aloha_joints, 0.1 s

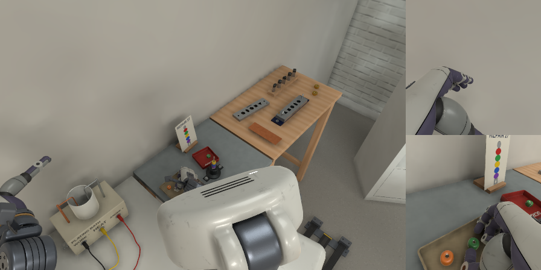R joints -6 17 4 92 -20 -48 88, 517 -428 7, 48 8 -87, 37 -92 12, 15, tips 17 26 106, 17 68 108, 6 44 74, -10 40 66, -22 39 59. L joints 55 22 -33 129 12 -71 119, 556 24 621, 51 -86 -3, -85 -50 -16, 96, tips 15 12 123, 21 -106 124, 4 -106 125, -13 -107 122, -28 -104 102. Torso joints 900. Base. Camera 22 145 1098, 37 -58 -73, -85 -53 0
[0.952, 0.385, -0.575, 2.254, 0.218, -1.242, 2.069, 1.00, 0.015, 0.012, 0.123, 0.021, -0.106, 0.124, 0.004, -0.106, 0.125, -0.013, -0.107, 0.122, -0.028, -0.104, 0.102, -0.106, 0.301, 0.073, 1.597, -0.349, -0.833, 1.540, 0.16, 0.017, 0.026, 0.106, 0.017, 0.068, 0.108, 0.006, 0.044, 0.074, -0.010, 0.040, 0.066, -0.022, 0.039, 0.059, 0.900, 0.000, 0.000, 0.000]

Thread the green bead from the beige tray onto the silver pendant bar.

[0.952, 0.385, -0.575, 2.255, 0.218, -1.242, 2.069, 1.00, 0.015, 0.012, 0.123, 0.021, -0.106, 0.124, 0.004, -0.106, 0.125, -0.013, -0.107, 0.122, -0.028, -0.104, 0.102, -0.106, 0.301, 0.073, 1.598, -0.349, -0.833, 1.540, 0.08, 0.018, 0.031, 0.106, 0.018, 0.063, 0.108, 0.006, 0.044, 0.074, -0.010, 0.040, 0.066, -0.021, 0.039, 0.059, 0.900, 0.000, 0.000, 0.000]
